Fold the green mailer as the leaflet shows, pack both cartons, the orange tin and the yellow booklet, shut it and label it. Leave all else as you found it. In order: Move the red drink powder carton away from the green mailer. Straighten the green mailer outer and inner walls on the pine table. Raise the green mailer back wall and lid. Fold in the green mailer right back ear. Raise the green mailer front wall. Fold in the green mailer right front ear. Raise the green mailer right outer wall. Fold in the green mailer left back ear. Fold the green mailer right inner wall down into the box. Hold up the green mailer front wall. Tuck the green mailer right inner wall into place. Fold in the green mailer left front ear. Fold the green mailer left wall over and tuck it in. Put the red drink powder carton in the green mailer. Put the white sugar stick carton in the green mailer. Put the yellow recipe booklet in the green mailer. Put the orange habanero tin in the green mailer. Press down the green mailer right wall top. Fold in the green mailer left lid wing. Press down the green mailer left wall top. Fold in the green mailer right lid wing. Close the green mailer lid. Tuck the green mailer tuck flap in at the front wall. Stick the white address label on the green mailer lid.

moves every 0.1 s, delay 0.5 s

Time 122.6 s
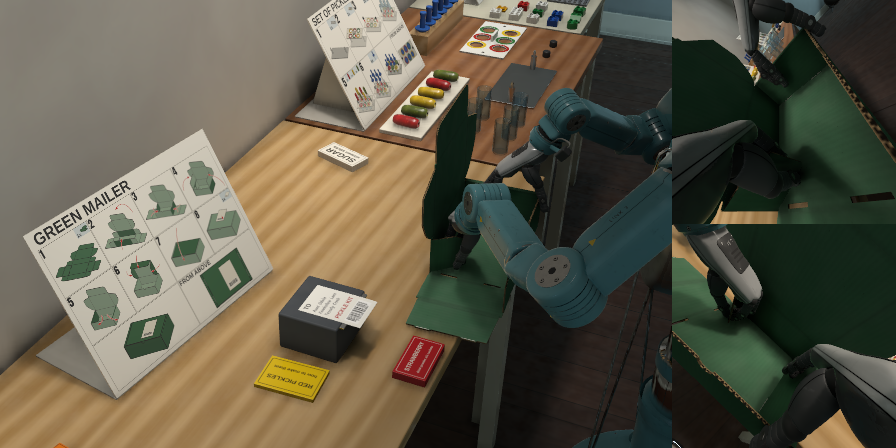C534 R593750642515598488406518530094t516492624i521600626m506603625e668727673 L559760610482598498508500400000t518462624i520450624m504452622e586706518

hold
hold
Rm497500500
R499501501501500500500t500503501i500499500m498496500 Lt505474489
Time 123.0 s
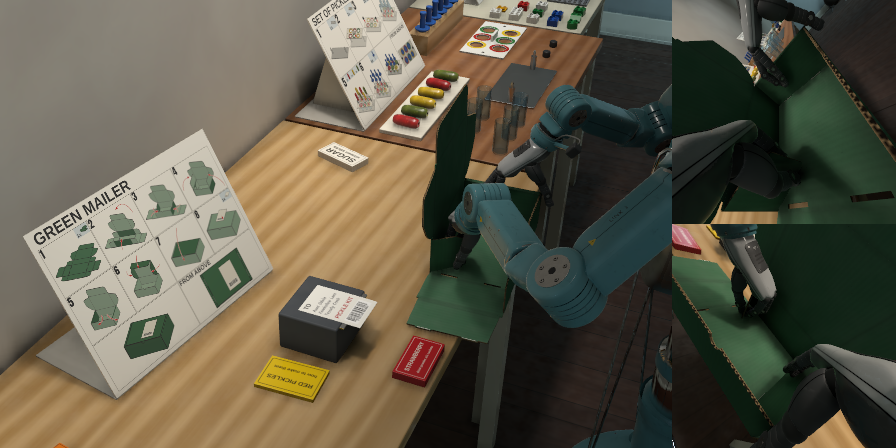C534 R594751646515599494401515507096t515486622i521602625m505606625e671725680 L559760610482598498508500400000t518462624i520450624m504452622e586706518

R498501502501497501500i500494500m499490500
R497501504501493501500i500491500m500487500
R497502505501492501500t501500500m500488500
R497502505501492502500t500499500i500492499m499488500
R497502505501491502500i500491499m498488500
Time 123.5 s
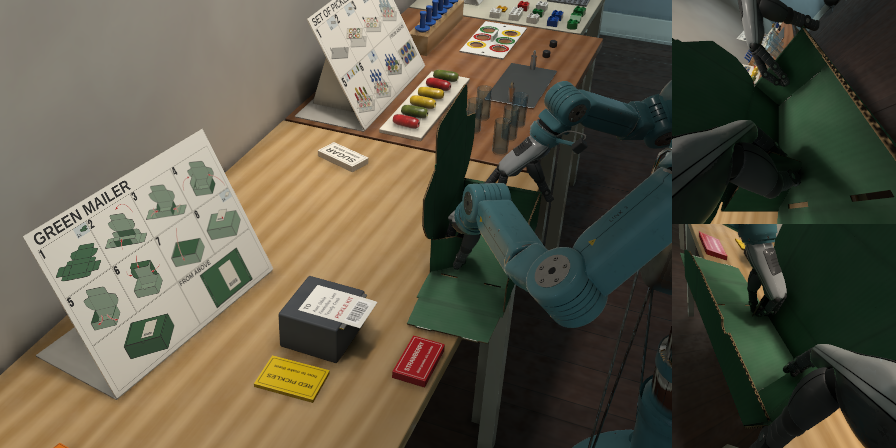C534 R595751648514599497401514494096t515487623i521602625m505608626e672724684 L559760610482598498508500400000t518462624i520450624m504452622e586706518

R497502505501491502500i500490500m498488500
R497503505502491501500i500488500m498488500
R497503506502491501500t500499500i500488500m498501500
R497503506501490501500i500488500
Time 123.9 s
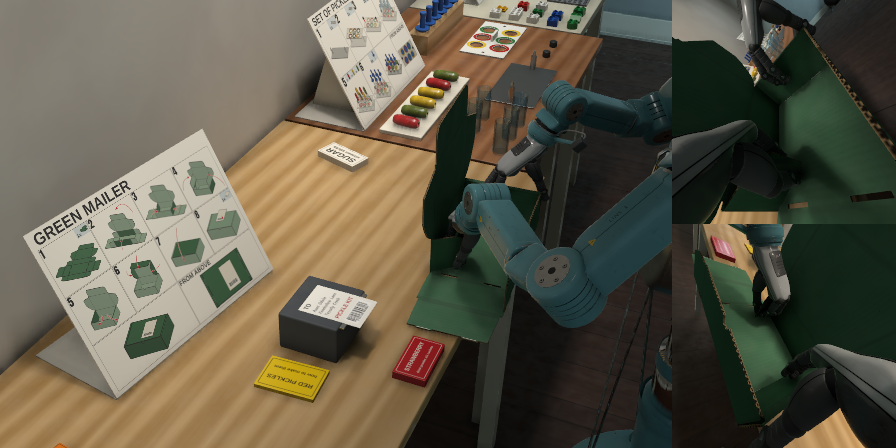C534 R594751649513599499402513486092t515490624i521592626m506600625e672723685 L559760610482598498508500400000t518462625i520450624m504452622e586706518

R496503506501489501500i500488500
R495503505502489502500t500510503i500497499m499496500
R496504505502488502500t500523504i499492497m500491500
R496504505502488501500t501533503i499486495m500488499
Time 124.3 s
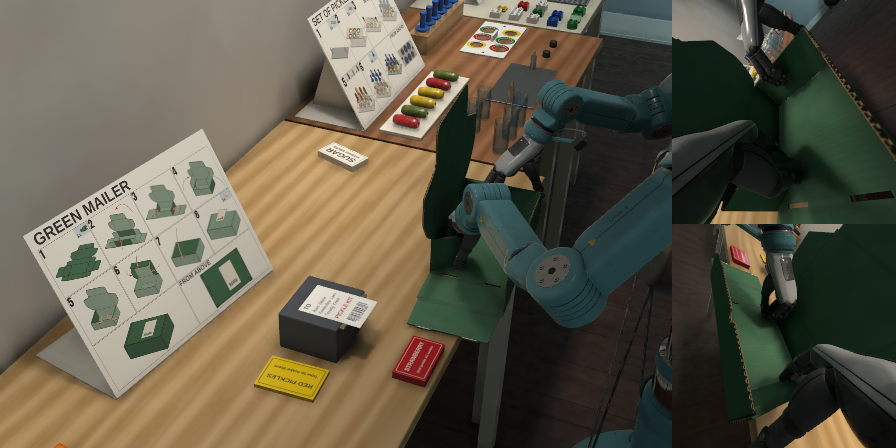C534 R592752650510599502404511473083t515489623i521580626m506593625e672721688 L559760610482598499508500400000t518462624i520450624m504452622e586706518

R496504505501488501500t501529501i499484496m500491499
R496504505501487502500t501521497i499483495m500492499
R496503505502486502500t501512497i499484496m500494500 L500506498500500500500
R496504505502486501500t501523489i498470493m501477497
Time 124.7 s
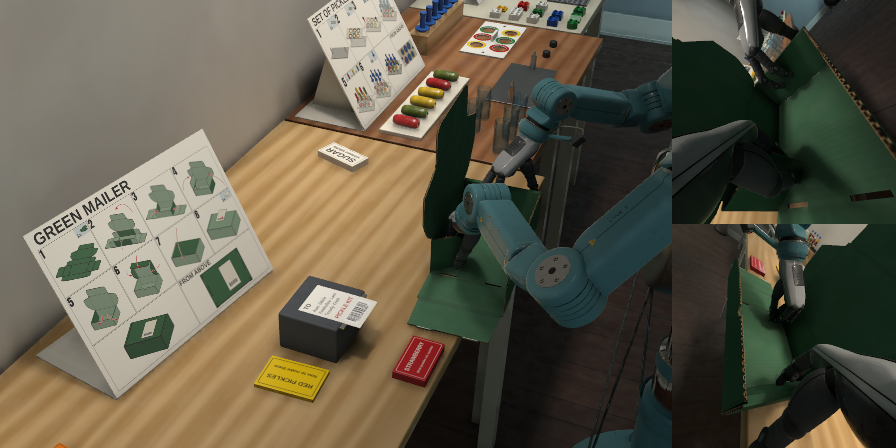C534 R591752651508600505410509458078t515490624i522571626m504595625e671719691 L559760611482598499508500400000t518462624i520450624m504452622e586706518

R496504505501487501500t501519491i497469493
R496505505501486502500 L498506497
R496506506502485502500t504522492m500493499 Lt504476489m501507497
R496508505503485501500m499497500
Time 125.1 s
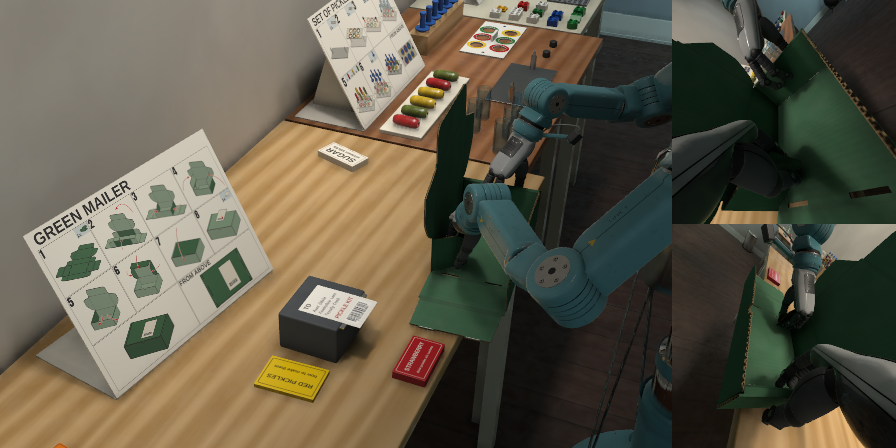C534 R589753652504600507419507442033t516525626i522565624m504582624e669717693 L559760611482598499508500400000t519462624i520449624m504452622e586706518

R496508505502485501500
R496509504502486501500 L498506498m499504497
R496510503502488501500t498523493i497477490m500497499
R497511503502491502500t498520494
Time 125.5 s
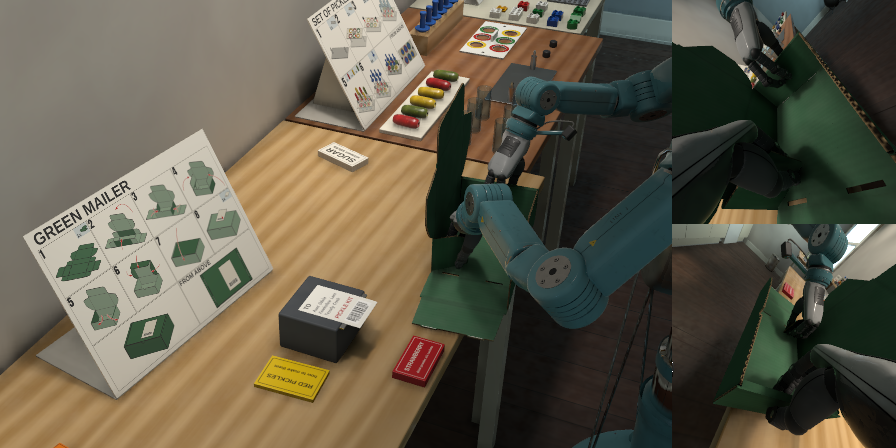C534 R586752652498600508432505426020t516526624i522556627m505565624e666714694 L560760611482598499508501400000t519462624i520449624m504452623e586706518

R497511503502493502500 Lt504476490m500506497
R497512503502494501500t497519495i499479491m500501500
R497513503502494501500t497518495i500480491 Lm501507497
hold
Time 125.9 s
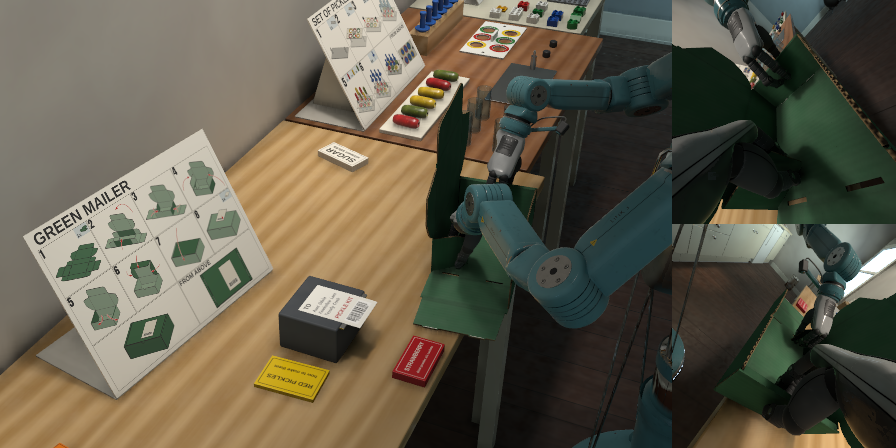C534 R585752653494599508449504414019t520525624i523556627m504562623e663712695 L560760611482598499508501400000t519462624i520450624m505452623e586706518

R499513504502498500500t497520494
Rt498523493i499480490m500499499 Lm500505497
R498513506t498525493i499479490m500498499
hold
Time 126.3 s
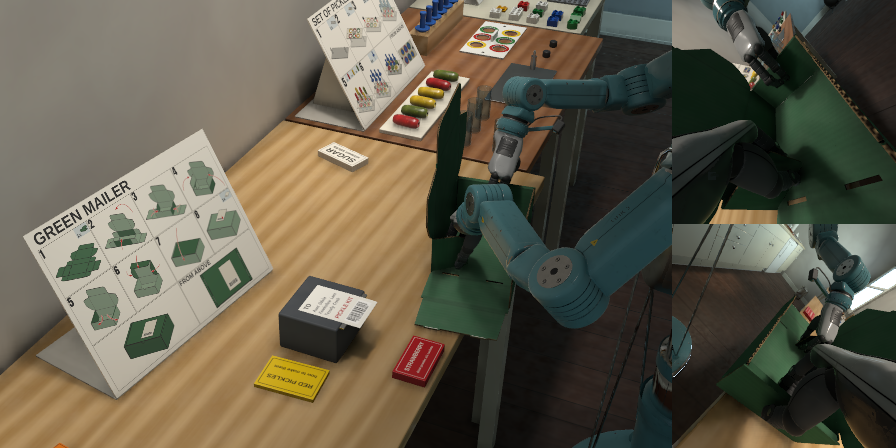C534 R584753652490599509459504409018t520524624i520554626m504560623e662711695 L560760610481598499508501400000t518462624i520449624m504452623e586706518

R499514506
R499514506
hold
hold
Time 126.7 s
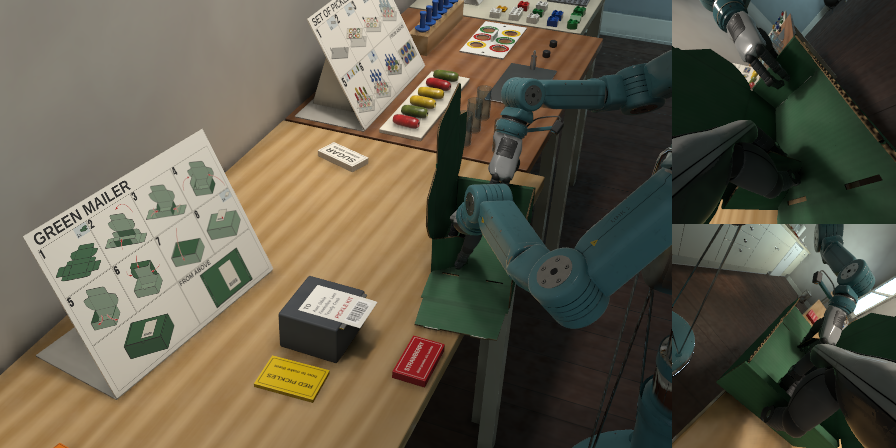C534 R584753652489599509462504407019t520522624i520553626m504560622e661711695 L560760610481598499508501400000t518462624i520450624m505452623e586706518

R499511507
R499508507
R499506507
R500504507
R500501507
R500500506
R500500505
R501500504
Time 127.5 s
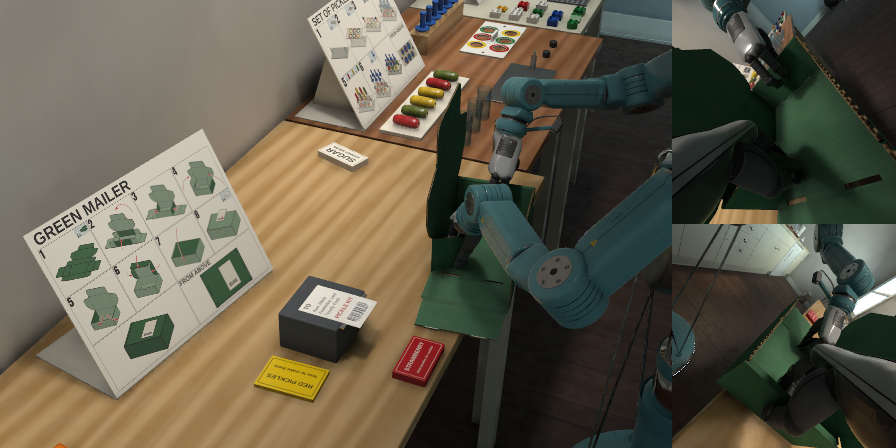C534 R584753652489599509462504408018t520523624i521553626m504559622e661711695 L560760610482598499508501400000t519462624i520450624m505452623e586706518

Rt499520493i498475488
hold
hold
hold
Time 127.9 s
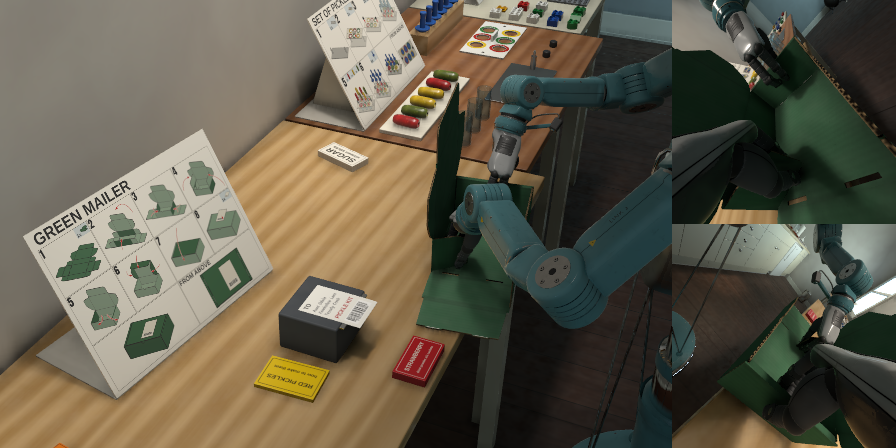C534 R584752653489599509462504408017t519525624i521555627m504559622e662711696 L560760611482598499508501400000t519462624i520450624m505452623e586706518

hold
R500500500500500500500
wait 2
R500501501t501521493i499474488
R500500500500500500500
hold
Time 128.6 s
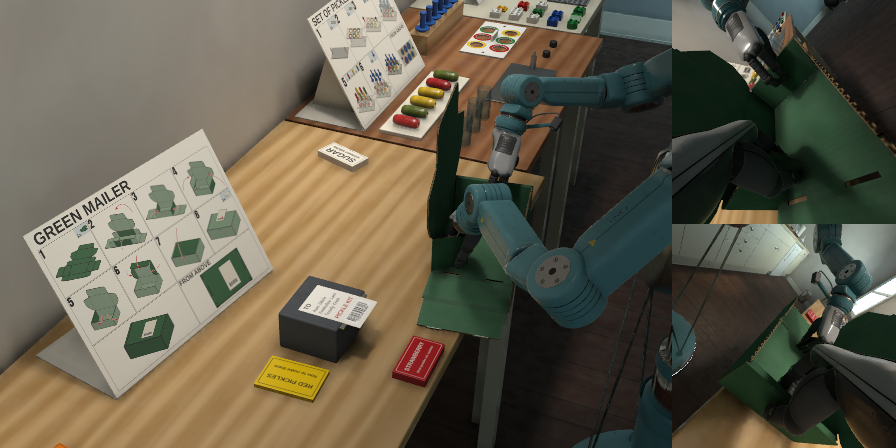C534 R584752654489599509462504407017t518526623i520556627m504559622e662711696 L560760611482598499508501400000t519462624i520449624m505452623e586706518

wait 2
R500501501t501515496i499482492
R500501503502499500500t500505499i500495498
R501502504t500499500i500501500m500501500
R501501504502500499500t500498500m500502500
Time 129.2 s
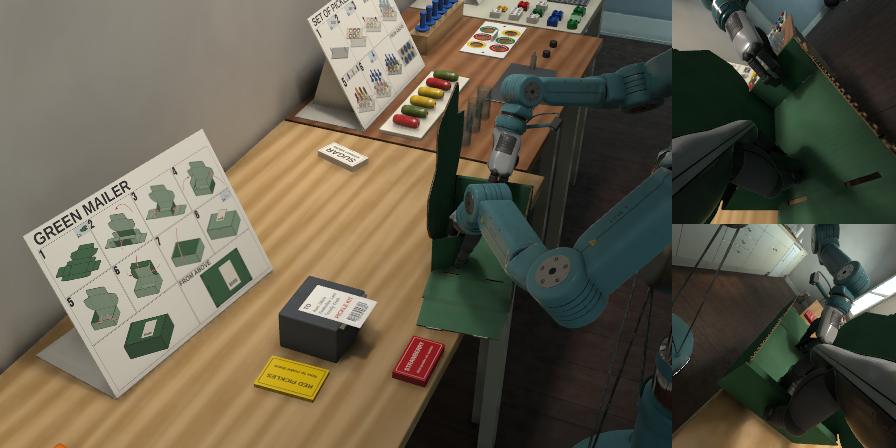C534 R584752653489599508462503408017t518525624i521555627m504559622e662711696 L560760611482598499508501400000t519462624i520450624m505452623e586706518

R500501502501500499500t500497500i500499499m500503500
Rt500496500i500499499m500503500
Rt499494500i499504498m500507501
Rt498492500i499514498m500512502
Rt498496501i500517498m500510503
Rt498500501i501515497m500505502
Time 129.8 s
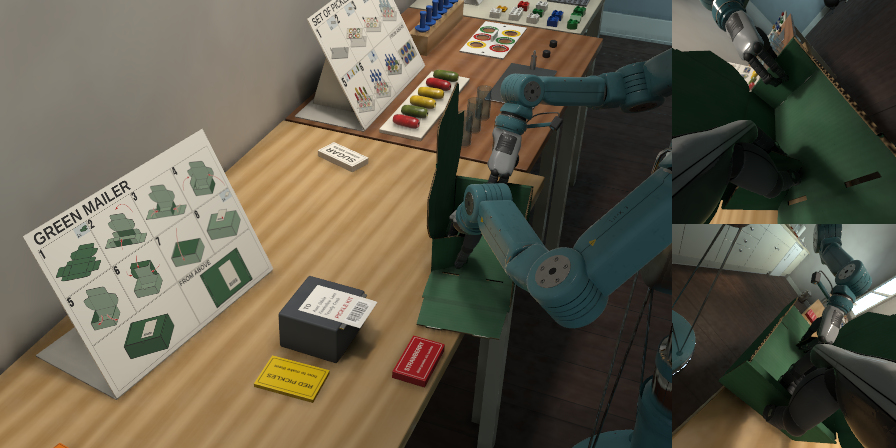C534 R584752654489599510462505408021t518525623i521560628m504560622e662710696 L560760611482598499508501400000t519462624i520449624m505452623e586706518

Rt499503500m500501501 Lt503476490i499520489
R500501501t499503500i501499500
R499501501i500495502m500500501
R496503502500498500500i500494502
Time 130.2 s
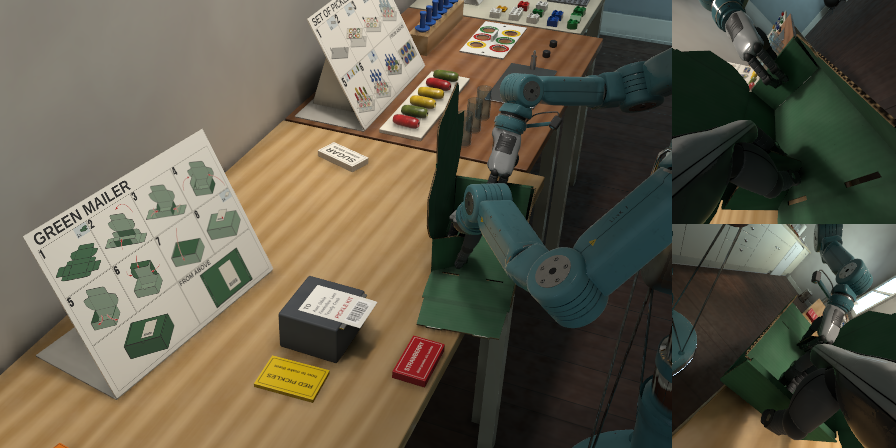C534 R584752655489599510462505408034t518518624i520566626m504568623e662710696 L560760611482598499508501400000t519462624i520450624m505452623e586706518

R493506502500497500500
R491507503500497500500
R491506503500497500500
R491506503500497500500
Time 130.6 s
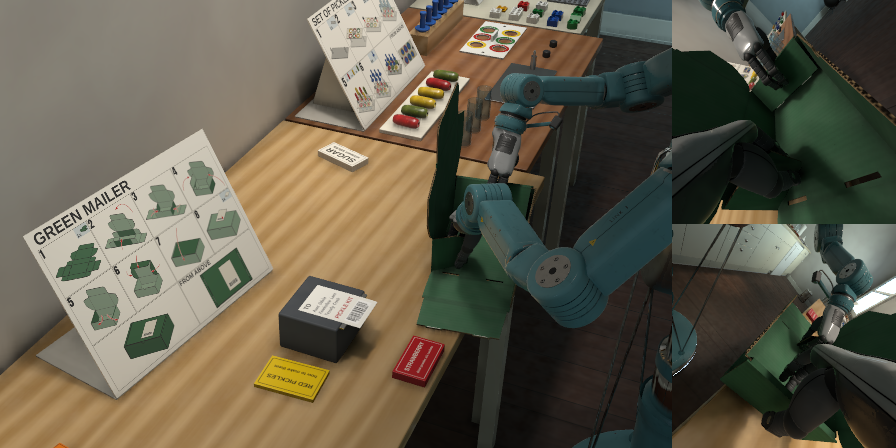C534 R584752655489599510462505407043t516519624i521580624m504574625e662710696 L560760611482598499508501400000t519462624i521450624m505452623e586706518

R491506503501497500500m500499499
R491506502501497500500
R492505502500497500500i500498499
R495504502
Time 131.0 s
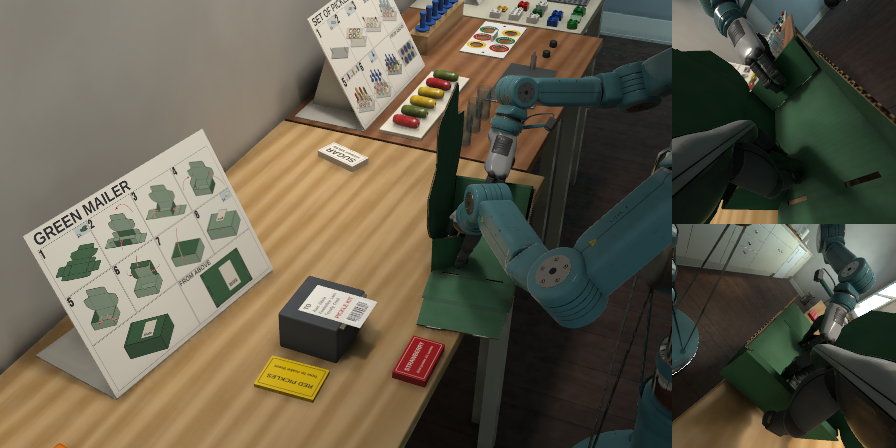C534 R582754656489599509466505406040t515519624i521575626m504575626e660710695 L560760611482598499508501400000t519462624i521450624m505452623e586706518

hold
hold
Ri500500501
R499500500499500500500t500504500i500501500m500495500
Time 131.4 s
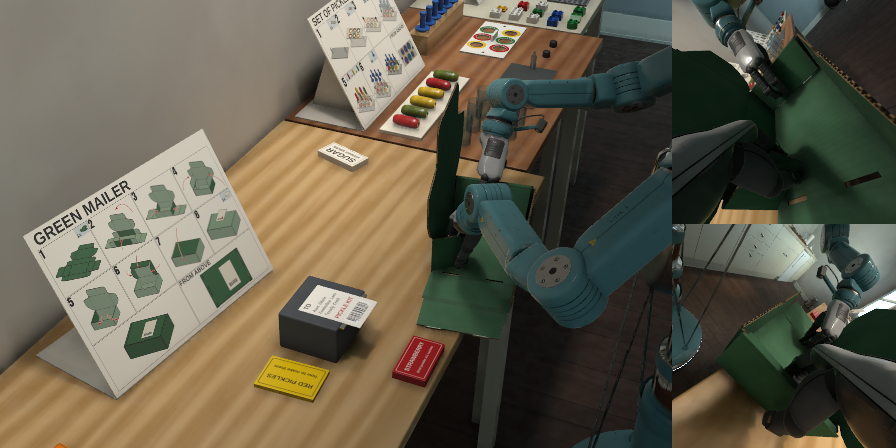C534 R578756657488599509470505405040t515519624i521575626m504574625e656709693 L559760611482598499508501400000t519462624i521450624m505452623e586706518

R499500501i500501500
R499501501498500501500t500504500m500501500
R499501501498500501500t500504500
R499500501498500501500t500504500
R499500501498500500500t500504500
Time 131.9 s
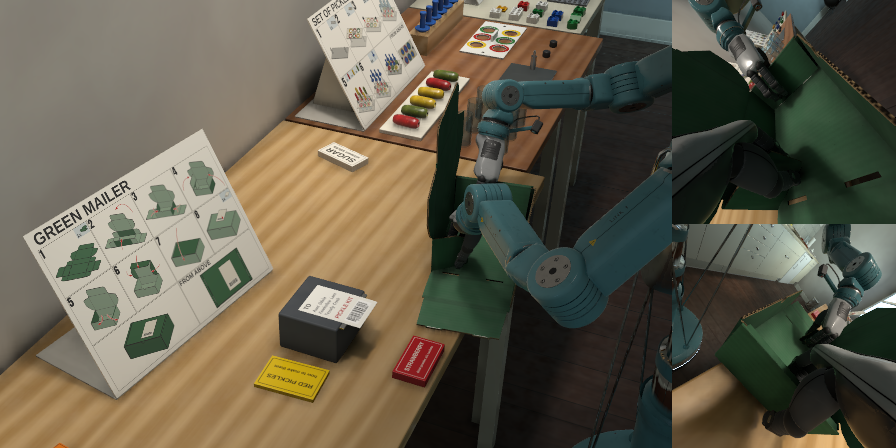C534 R577757657488599509472505404040t515519624i521575625m504574625e655709693 L559760611482598499508501400000t519462624i521450624m505452623e586706518

R500500501497500500500t500504500
R500500502497500501500i499500500
R500500502497500501500t499503500
R500500502496500501500t499503500
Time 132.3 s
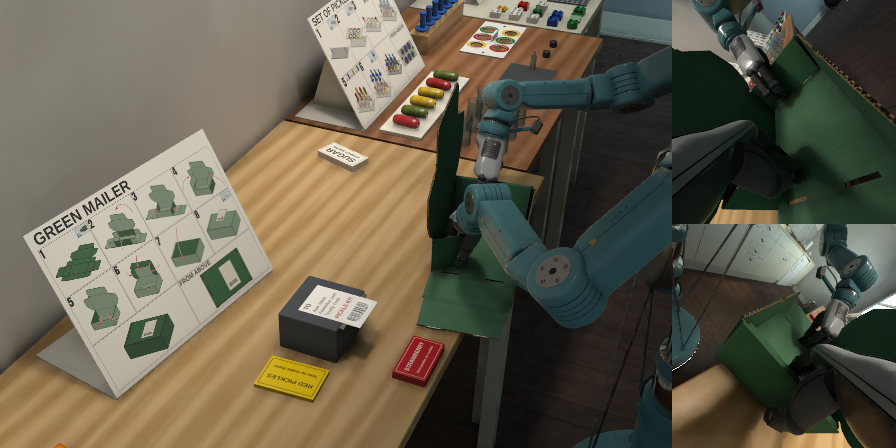C534 R577757657487599506472502404036t516524624i521576625m504574625e656709693 L560760611482598499508501400000t519462624i521450624m505452623e586706518

R500500502496500501500m500499500
R500501502497500501500t500503500i501500500
R499500502497500501500m500499500
R499500502497500501500t500503500
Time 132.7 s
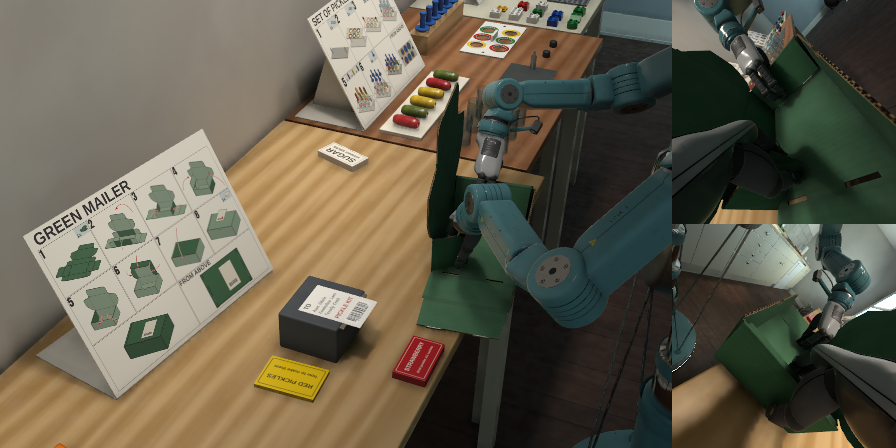C534 R577757657486599502472498404032t516529624i521577625m504576625e657710693 L559760611482598499508501400000t519462624i521450624m505452623e586706518

Rt500503500
Rt500499500
Rt500505498i499495500m500496499
Rt501512496i499491499m500494498
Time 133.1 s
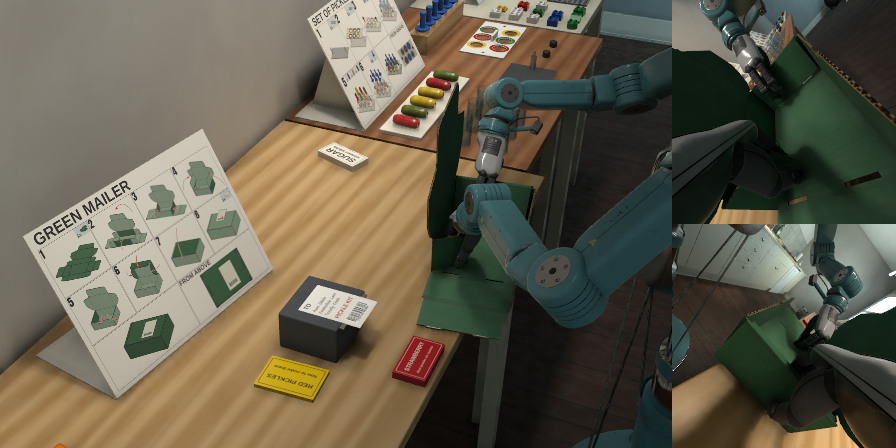C534 R577756658484599497472493404030t515532624i521577625m504576626e658711693 L559760611482598499508501400000t519462624i521450624m505452623e586706518

Rt502516494i499488498m500492498
Ri500491498
Rt501514495i500492498
Rm500496499
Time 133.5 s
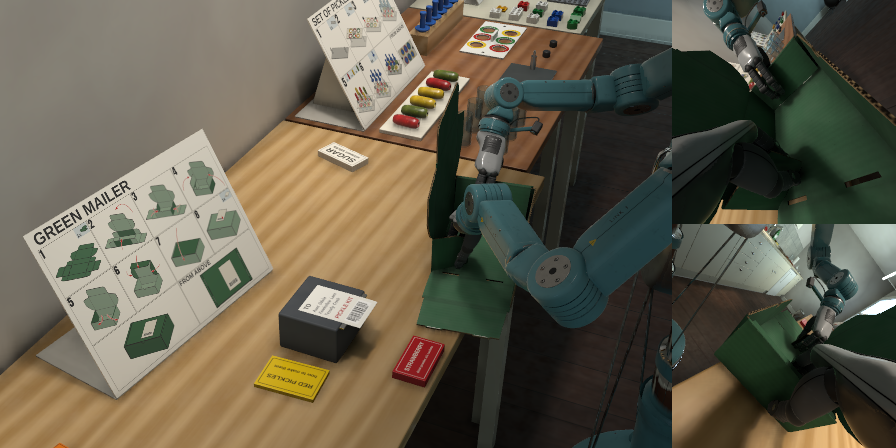C534 R577756658484598494472490404029t515533625i521578625m504577626e658711694 L559760611482598499508501400000t519462624i521450624m505452623e586706518

R500499499499500500500t501517494i500491498m500495499
R500499500497500501500t503523490i500486497m500493498
R499500500494500501500t503524489
R499500501493500501500t503524489i499485496m500491498
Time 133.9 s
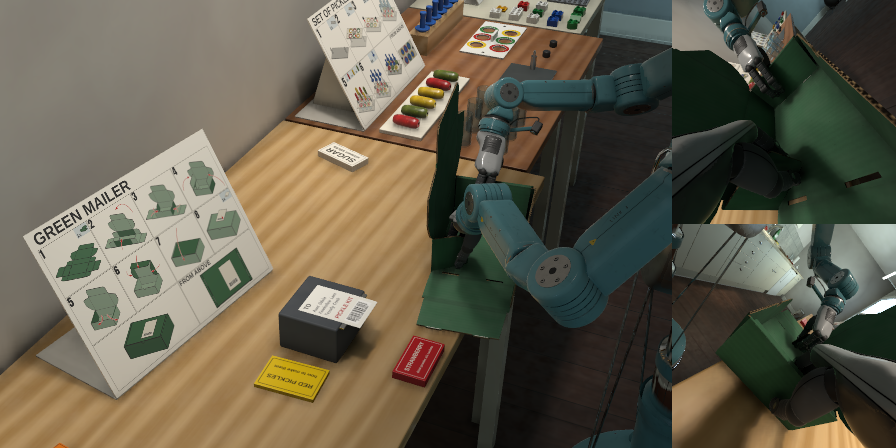C534 R577757659484598494472490404019t516537623i521572625m504572625e659711694 L559760611482598499508501400000t519462624i521450624m505452623e586706518

R500499500493500502500i499485496
R500499500493500502500
R499499501493500502500
R499500500493500502500
R499500500493500502500
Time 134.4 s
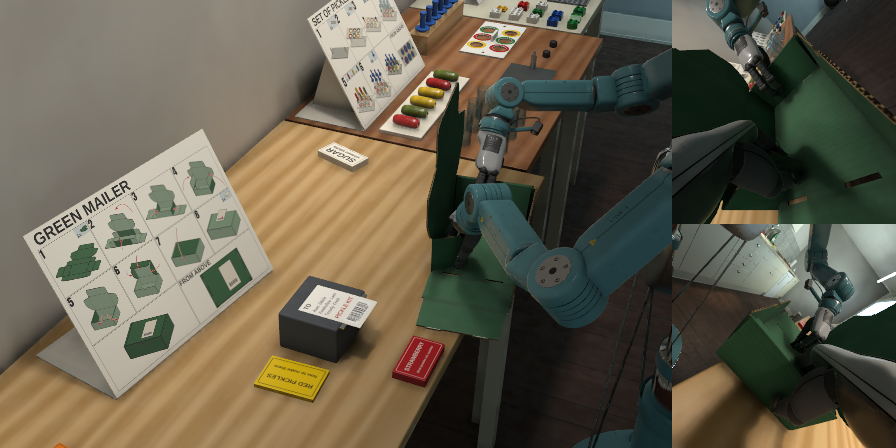C534 R578756659483598490472486405017t516539623i521570625m504571625e659711694 L559760611482598499508501400000t519462624i521450624m505452623e586706518

Rt502519491
R499499499498500501500
hold
hold
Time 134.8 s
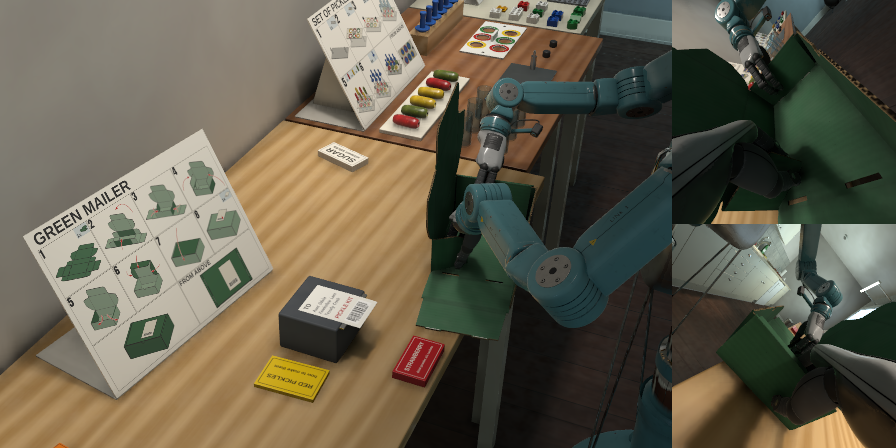C534 R578756659480596481473476407011t515542622i521568624m504569625e661712693 L559760611482598499508500400000t519462625i521450624m505452623e586706518

hold
R499499498503500499500t502515494i500491497m501495498
R499499498507500497500t502513495i500492497m500496498
R498499497509500497500t502511496i500493498
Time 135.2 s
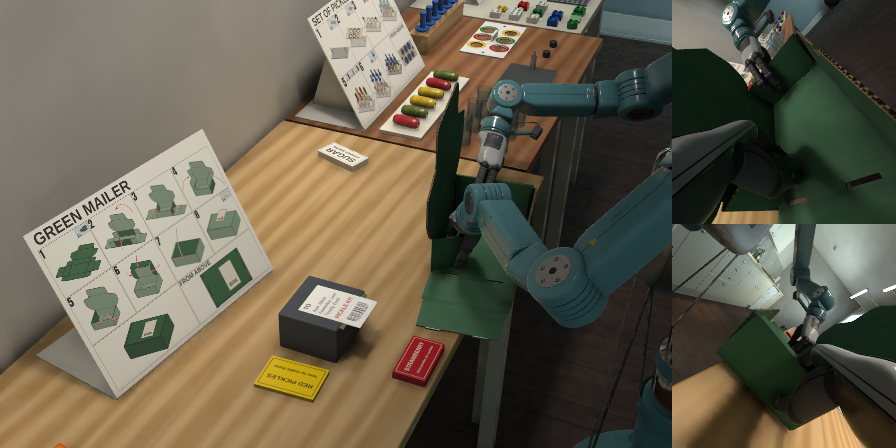C534 R578756659478594475473470408010t515543621i521567624m504568624e661713693 L559760611482598499508500400000t519462625i521450624m505452623e586706518

R498499498510500497500t501510497i500494499m500497499
R499499498510500497500t501510497i500495499
R499499498510500497500t501511496i500494498m500496499
R499499498510500497500i500493498
